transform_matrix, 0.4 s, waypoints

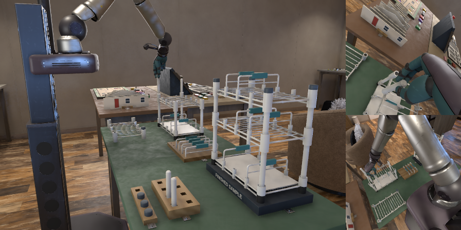R 513 274 342, 0 0 -100, 0 100 0, 7, tips 15 34 124, 24 55 126, 6 57 126, -10 43 56, -22 42 50. Base. Camera 83 -1282 481, 31 92 -23, 95 -32 -1
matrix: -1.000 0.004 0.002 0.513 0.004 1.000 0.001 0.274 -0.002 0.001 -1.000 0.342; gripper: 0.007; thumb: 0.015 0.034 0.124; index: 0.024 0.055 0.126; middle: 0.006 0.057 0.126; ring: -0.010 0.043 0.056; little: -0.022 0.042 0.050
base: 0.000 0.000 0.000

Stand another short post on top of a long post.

matrix: -0.993 -0.114 0.009 0.535 -0.114 0.993 0.005 0.359 -0.009 0.004 -1.000 0.347; gripper: 0.000; thumb: 0.016 0.045 0.120; index: 0.022 0.050 0.123; middle: 0.006 0.050 0.123
